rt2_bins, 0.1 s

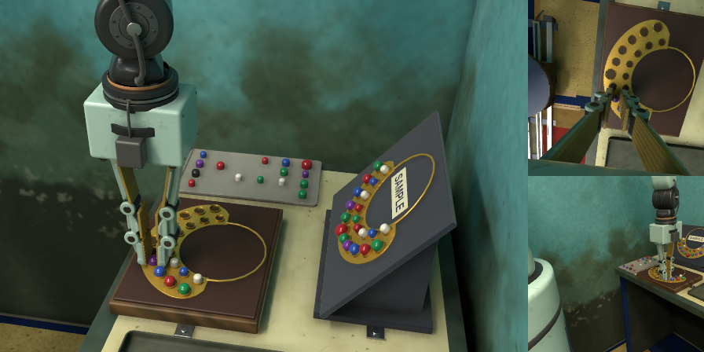R 693 193 56, 0 0 -100, 100 0 0, 16. Camera 933 -467 639, -11 83 -55, 99 15 3

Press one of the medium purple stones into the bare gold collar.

0 128 128 128 128 128 128 214
